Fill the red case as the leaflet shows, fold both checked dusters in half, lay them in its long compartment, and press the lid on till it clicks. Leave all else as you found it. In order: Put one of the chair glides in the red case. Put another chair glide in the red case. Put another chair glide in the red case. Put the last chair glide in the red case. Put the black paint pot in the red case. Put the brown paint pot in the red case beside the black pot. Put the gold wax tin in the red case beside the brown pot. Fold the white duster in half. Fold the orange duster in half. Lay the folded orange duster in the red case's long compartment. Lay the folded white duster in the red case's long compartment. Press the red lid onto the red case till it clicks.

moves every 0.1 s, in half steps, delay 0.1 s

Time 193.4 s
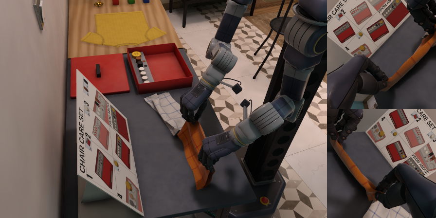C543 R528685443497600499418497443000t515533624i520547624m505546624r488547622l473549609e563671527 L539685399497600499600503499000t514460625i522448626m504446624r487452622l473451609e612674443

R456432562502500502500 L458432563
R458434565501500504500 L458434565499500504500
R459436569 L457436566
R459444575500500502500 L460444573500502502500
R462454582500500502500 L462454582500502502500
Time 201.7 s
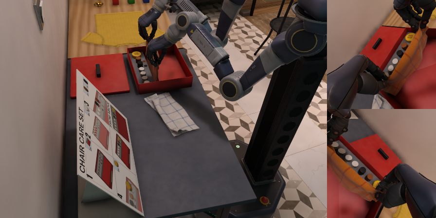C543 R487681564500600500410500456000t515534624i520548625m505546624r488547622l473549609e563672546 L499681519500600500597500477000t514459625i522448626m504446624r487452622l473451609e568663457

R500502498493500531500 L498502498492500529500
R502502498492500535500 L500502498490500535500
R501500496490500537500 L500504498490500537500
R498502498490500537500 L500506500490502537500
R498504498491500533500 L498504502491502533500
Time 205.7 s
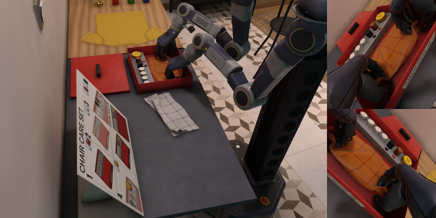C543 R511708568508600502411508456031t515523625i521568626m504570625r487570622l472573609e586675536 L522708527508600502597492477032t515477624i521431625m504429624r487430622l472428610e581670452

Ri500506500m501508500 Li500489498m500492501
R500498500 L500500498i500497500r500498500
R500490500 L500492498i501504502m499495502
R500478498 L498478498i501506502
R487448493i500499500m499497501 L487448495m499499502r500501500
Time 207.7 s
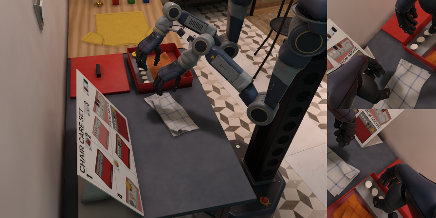C543 R490685511500600500420500440036t515521624i521572625m504572626r488573621l472575609e573674539 L509685472500600500600500506036t515479624i521428625m504428625r488427621l472425609e592674439

R493498407500490502500 L508500416500482500500
R493504409500490502500 L507504418498482500500
R498524416500492500500 L506524424498486500500
R501548431500494500500 L506548434500492500500
R503570456 L507570457500496500500
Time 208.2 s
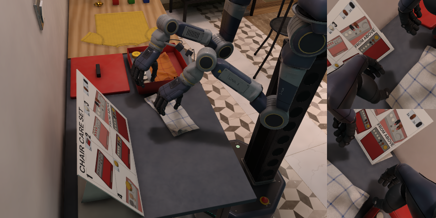C543 R488690487500600501425501434036t515521624i521572625m504572626r488573621l472575609e567673537 L510691451500600500598500520036t515479624i521428625m504428625r488427621l472425609e602675436

R506582481 L507582479
R508572493 L506570493
R504552499 L505550497
R502528500 L502526498
L502508500
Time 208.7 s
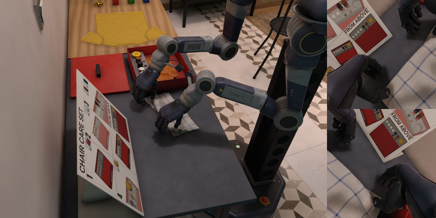C543 R489706484500600500425500433036t515521624i521572625m504572626r488573621l472575609e573674538 L511707447501600500598500520036t515479624i521428625m504428625r488427621l472425609e610674435

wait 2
L502498500
hold
L500498502
R500500502
hold
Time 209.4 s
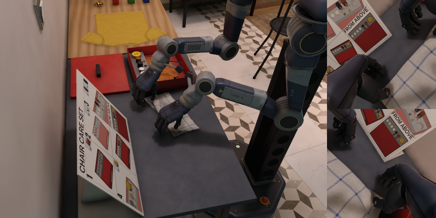C543 R489707484500600500425500433036t515521624i521572625m504572626r488573621l472575609e573674538 L510707448500600500598500521036t515479624i521428625m504428625r488427621l472425609e610674435

hold
hold
R502458500
R503420503
R508412512
R515422526500502500500
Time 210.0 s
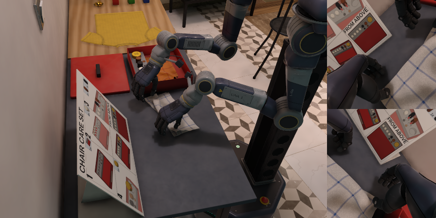C543 R489696485499600500425500433036t515521624i521572625m504572626r488573621l472575609e570674538 L510707448500600500598500520036t515479624i521428625m504428625r488427621l472425609e610674435

R526448551500508498500
R536474571501516496500
R542494581503520495500
R542502583503522495500
R542504583503522495500
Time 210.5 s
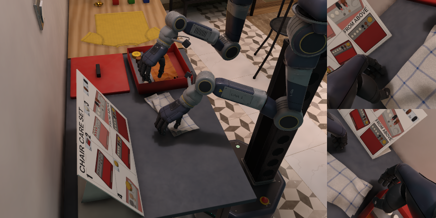C543 R498686502502600501418502443036t515521624i521572625m504572626r488573621l472575609e580675540 L510707448500600500598500520036t515479624i521428625m504428625r488427621l472425609e610674435

R542504581503522495500
R540504580503522495500
R540504580503522495500
R537504573503520497500
R532502562503518497500
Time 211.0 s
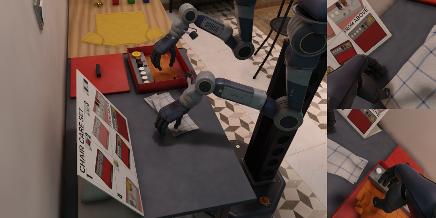C543 R509687524507600502408507462036t515521624i521572625m504572626r488573621l472575609e596673539 L510707448500600500598500520036t515479624i521428625m504428625r488427621l472425609e610674435

R519500537
R508500512502504498500
hold
hold
hold
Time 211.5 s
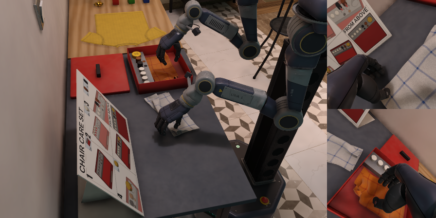C543 R512688530508600503405509469036t515521624i521572625m504572626r488573621l472575609e598673539 L510707448500600500598500520036t515479624i521428625m504428625r488427621l472425609e610674435

hold
R515516479500504500500e529492496
R528536457500510500500e557484502
R528550457500510502500
R522556466500506502500
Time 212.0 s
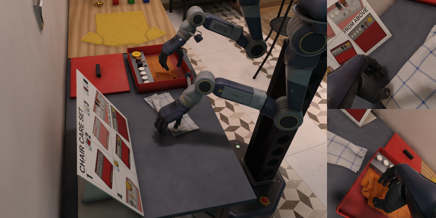C543 R516695524508600502404509474036t515521624i521572625m504572626r488573621l472575609e608670539 L510707448500600500598500520036t515479624i521428625m504428625r488427621l472425609e610674435

R514554483
R507548495
R502538498
R502526500
R502514500
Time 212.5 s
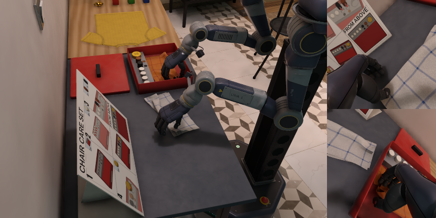C543 R518707521508600502404508475036t515521624i521572625m504572626r488573621l472575609e614667540 L510707448500600500598500520036t515479624i521428625m504428625r488427621l472425609e610674435

hold
hold
hold
R505500505t500507501i500491500m500491500r500492500l500491500
R509500508t500511501i500488500m500487500r500488500l500487500
R511500504t500511501i500488500m500488500r500488500l501488500
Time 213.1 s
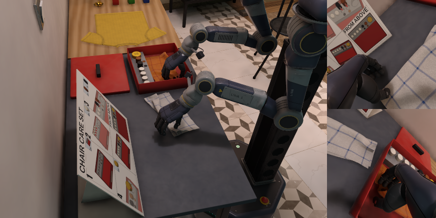C543 R519708522508600502404508475024t515526625i521565626m504565626r488566622l472567609e615667540 L510707448500600500598500520036t515479624i521428625m504428625r488427621l472425609e610674435

R512498501t500506500r500495500l501494500
R510498500t500503499i500499499m500499499r500496500l500497500
R510500500t500506498i500496499m500497499r500492500l500493500
R510500500t500510497i500495499m500496499
R510500500t501511497i500493499m500496499
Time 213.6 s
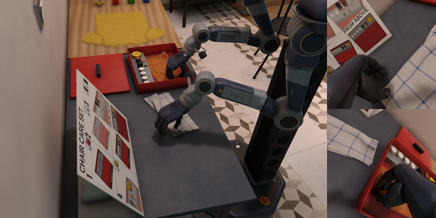C543 R521708522508600502404508475006t515536623i521557625m504557625r488554622l472556609e618665540 L510707448500600500598500520036t515479624i521428625m504428625r488427621l472425609e610674435

R510500500
R510500500m500498500r500499500l500499500
R510500500t500503499r500499500l500499500
Rt500501500i500499500r500498500l500498500
Rt500500501
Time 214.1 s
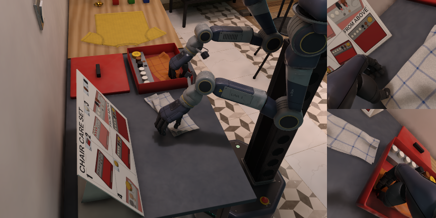C543 R523708522508600502404508475000t515540623i521555625m504556625r488552622l473554609e620664540 L510707448500600500598500520036t515479624i521428625m504428625r488427621l472425609e610674435

Rt500499501
Rr500499500l500499500
Rr500498500l500498500
Rl500499500
R504498501t500498500i500501500m500501500r500502500l499502500
R504496501t500496500i500505500m500504500r500508500l499508500
R502492500502500498500t500495500i500507500m500506500r500511500l499511500
R500486500502502500500l500508500
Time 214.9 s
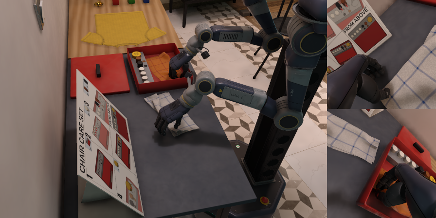C543 R524707522508600502404509475006t515536624i521557625m504557625r487554622l472556609e620664540 L510707448500600500598500520036t515479624i521428625m504428625r488427621l472425609e610674435

R500476500500506502500r500506500l501506500
R498468502497512503500t500499500
R487470505498520508500r500501500
R474478507499524512500
R468494505500520510500
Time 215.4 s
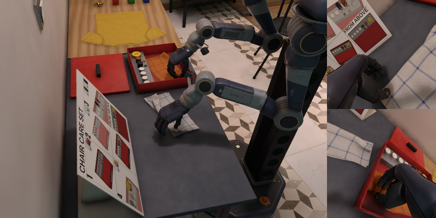C543 R521701523504600501401504487013t515533624i521561625m504561625r487562622l473564609e619665539 L510707448500600500598500520036t515479624i521428625m504428625r488427621l472425609e610674435

R471508504499514506500
R482506500499508504500
hold
hold
R504500501
